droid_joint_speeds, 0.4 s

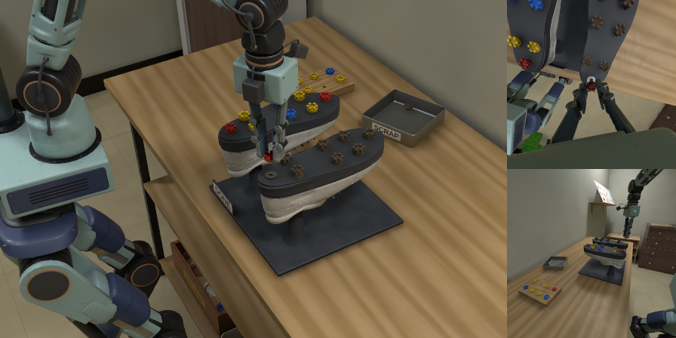R joints 25 17 -23 99 8 66 -87, 366 -316 257, 1 1 -100, 60 -80 0, 22. Torso joints 341. Base. Camera -14 -1314 1044, 26 74 -62, 93 -37 -6

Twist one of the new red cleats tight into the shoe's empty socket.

[0.01, 0.07, 0.02, 0.11, 0.04, -0.17, -0.03, 1.00, 0.000, 0.000, 0.000, 0.000]
